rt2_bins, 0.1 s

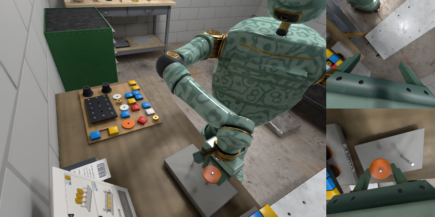R 548 -76 108, 0 0 -100, -54 -84 0, 57. L 506 355 257, 0 0 -100, 0 100 0, 110. Base. Camera 882 -148 625, -70 -25 -67, -40 91 7

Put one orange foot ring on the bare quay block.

0 128 128 126 128 128 128 146 128 128 128 128 128 128 0 128 128 128
